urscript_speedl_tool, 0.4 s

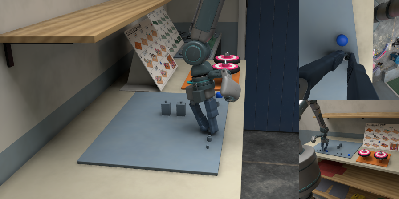R 176 507 1098, 18 97 -18, 72 -25 -65, 15. Base. Camera 536, -2 34 94, 100 5 0

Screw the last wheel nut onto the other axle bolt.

speedl(in_tool([0.170, -0.056, -0.117, -0.01, 0.08, -0.33]), a=5)
rq_move(254)
set_base([0.000, 0.000, 0.000])
